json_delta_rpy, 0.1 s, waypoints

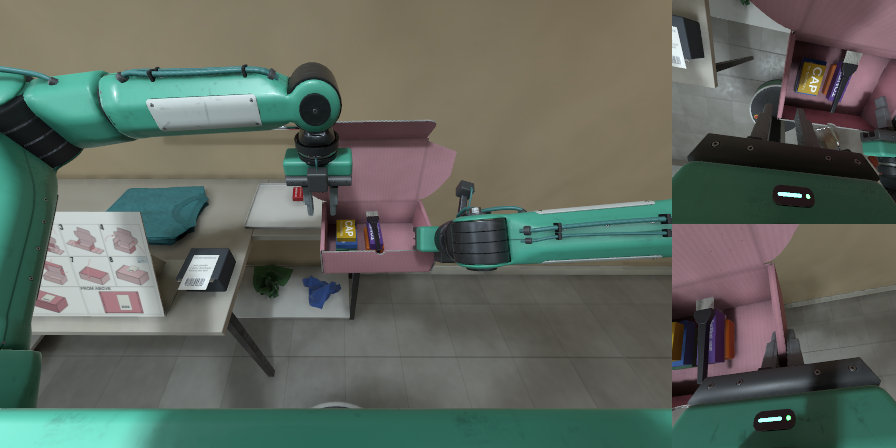R 501 -213 240, 66 1 -75, 0 -100 0, 9. L 489 27 346, 1 -1 -100, -1 -100 1, 34. Base. Head 0 47. Camera 130 -1 684, 68 0 -73, 0 -100 0

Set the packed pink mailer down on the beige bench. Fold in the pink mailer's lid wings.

{"right": {"position": {"x": 1.9, "y": -0.6, "z": -0.4}, "rotation": {"roll": 0.4, "pitch": 0.0, "yaw": -0.4}, "grip": 0.00}, "left": {"position": {"x": 2.1, "y": -0.8, "z": -1.0}, "rotation": {"roll": 0.2, "pitch": 0.3, "yaw": 0.1}}, "base": {"forward": -26.0, "left": 40.8, "turn_left": 0.0}, "head": {"pan": 0.2, "tilt": 0.0}}
